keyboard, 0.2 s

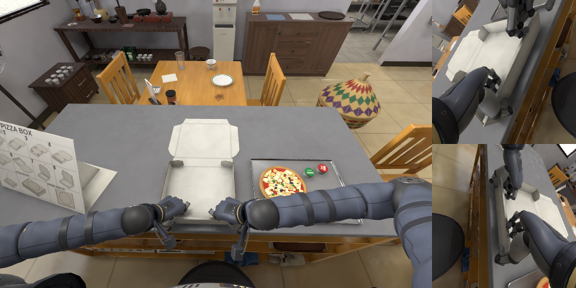R 35 632 172, 8 100 -6, -84 10 54, 28, tips 16 17 107, 16 76 106, 6 43 74, -10 40 66, -22 39 60. L -140 669 200, -5 100 -6, -60 -8 -80, 18, tips 17 -24 106, 17 -70 106, 6 -44 69, -10 -41 63, -21 -40 57. Base. Camera 680, 0 77 64, 100 0 0

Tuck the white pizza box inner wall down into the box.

R> z9 L> s1 e5 x15 thumb 0 -2 0 index 0 2 0
